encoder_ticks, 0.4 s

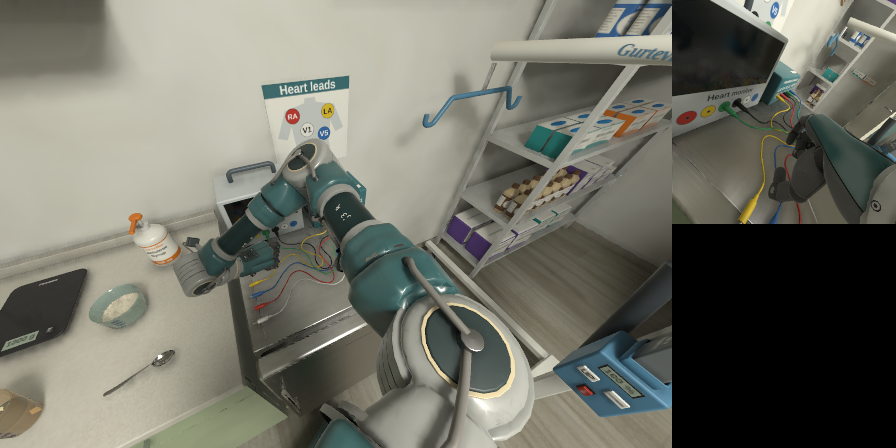R joints 92 33 -123 98 -113 109 -10, 505 -263 922, 11 -30 -95, -18 -94 28, 23, tips 17 20 106, 17 73 108, 6 44 74, -10 40 65, -21 38 58. Torso joints 748. Base. Head -53 44. Camera 103 -69 1473, 43 -57 -70, -80 -60 0
3092,2429,648,3165,758,3286,1939,23,17,20,106,17,73,108,6,44,74,-10,40,65,-21,38,58,748,0,0,2048,1445,2551

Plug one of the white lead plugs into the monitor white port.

3106,2471,635,3367,669,3232,1963,24,16,20,106,16,73,108,6,44,74,-10,40,66,-21,38,59,748,0,0,2048,1446,2551
